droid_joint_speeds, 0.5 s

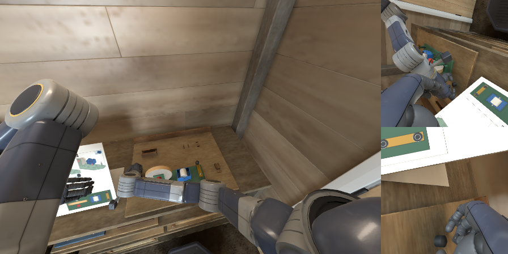R joints -26 44 -53 59 -6 -70 30, 500 160 862, 25 -34 -91, 79 61 -1, 17, tips 17 24 106, 17 69 108, 7 43 74, -10 40 66, -21 39 60. L joints -4 111 109 109 92 102 -39, 397 346 1054, 63 5 -78, 22 95 24, 96, tips 15 12 123, 21 -106 124, 4 -106 125, -13 -107 122, -28 -104 102. Torso joints 645. Base. Camera 116 -18 1514, 73 -18 -66, -23 -97 0

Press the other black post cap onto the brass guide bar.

[-0.01, -0.01, 0.00, -0.03, -0.01, 0.03, 0.02, 0.88, 0.000, 0.009, 0.000, 0.000, -0.009, 0.000, 0.000, 0.000, 0.000, 0.000, 0.000, 0.000, 0.000, 0.000, 0.000, 0.00, 0.00, 0.00, 0.00, 0.00, 0.00, 0.00, 0.00, 0.000, 0.000, 0.000, 0.000, 0.000, 0.000, 0.000, 0.000, 0.000, 0.000, 0.000, 0.000, 0.000, 0.000, 0.000, 0.000, 0.000, 0.000, 0.000]
